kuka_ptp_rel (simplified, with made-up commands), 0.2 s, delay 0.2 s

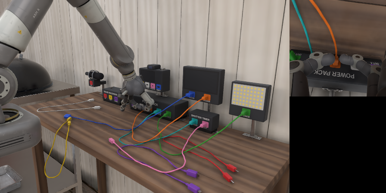R joints 1 28 1 114 -15 17 -88, 664 -18 42, 40 -4 -91, -3 100 -6, 9, tips 0 -18 157, 30 113 167, 0 14 160, -30 126 156. Torso joints 718. Base. Camera -116 -783 392, 70 67 -25, 69 -72 0

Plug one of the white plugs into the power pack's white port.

PTP_REL {A1 -9.10, A2 -1.84, A3 -3.73, A4 0.65, A5 -2.78, A6 2.50, A7 8.66}
GRIP(14.5)
SET_ring({ring_x 0.0, ring_y -1.1, ring_z 1.1})
